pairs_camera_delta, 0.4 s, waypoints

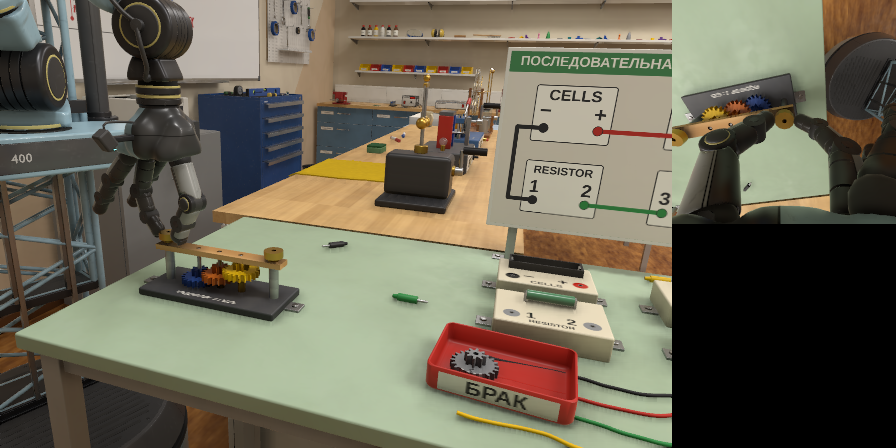R -253 2 751, -4 95 30, -83 -20 52, 25, tips 0 -25 176, 30 124 157, 0 24 178, -30 124 157. Camera 1148, 3 -96 -29

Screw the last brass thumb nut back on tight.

position x=+0 y=+1 z=+1 rotation rx=-1.7 ry=+44.2 rz=+13.8 grip=-17 thumb thumb_x=+0 thumb_y=+8 thumb_z=-3 index index_x=+0 index_y=-11 index_z=+9 middle middle_x=+0 middle_y=-18 middle_z=-5 ring ring_x=+0 ring_y=-12 ring_z=+10
